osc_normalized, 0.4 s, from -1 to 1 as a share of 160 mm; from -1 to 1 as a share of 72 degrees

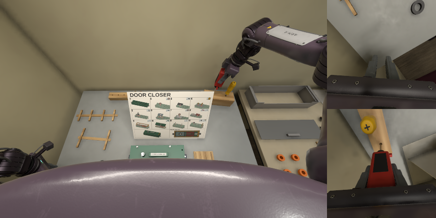R 632 -320 221, 6 19 -98, -95 32 0, 42. L 177 488 123, 0 0 -100, -63 -78 0, 18. Base. Head 0 60. Camera 122 1 769, 50 0 -87, 0 -100 0

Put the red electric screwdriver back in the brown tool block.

[-0.002, -0.001, -0.280, 0.000, 0.000, 0.000, 0.42, 0.000, 0.000, 0.000, 0.000, 0.000, 0.000, 0.68, 0.000, 0.000, 0.000, 0.000, 0.000]
